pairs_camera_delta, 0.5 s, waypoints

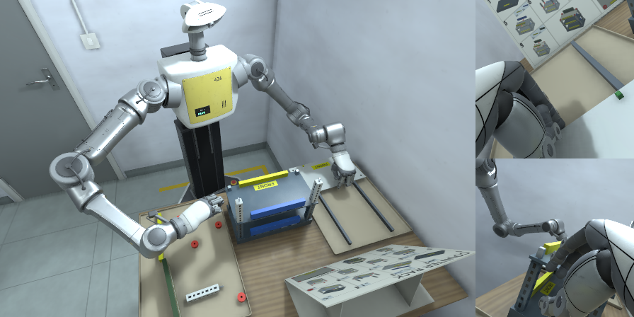R -88 170 863, 38 13 92, 70 -69 -19, 33, tips 15 26 134, 25 75 136, 7 75 135, -11 43 71. L 435 116 1055, 8 83 55, -26 -52 82, 0, tips 22 -47 87, 19 -52 134, 7 -47 81, -11 -43 72. Base. Camera 871, -2 -71 -71

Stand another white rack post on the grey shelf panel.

R: position x=-16 y=+2 z=+41 rotation rx=-20.5 ry=-14.8 rz=-23.6 grip=+1 thumb thumb_x=+0 thumb_y=+0 thumb_z=+0 index index_x=+0 index_y=+0 index_z=+0 ring ring_x=+0 ring_y=-1 ring_z=+0 | L: position x=+0 y=+0 z=+0 rotation rx=-0.1 ry=-0.1 rz=+0.1 thumb thumb_x=+0 thumb_y=+0 thumb_z=+0 index index_x=+0 index_y=-1 index_z=+0 middle middle_x=+0 middle_y=+0 middle_z=+0 ring ring_x=+0 ring_y=+0 ring_z=+0 | base forward=+0 left=+0 turn_left=+0.0
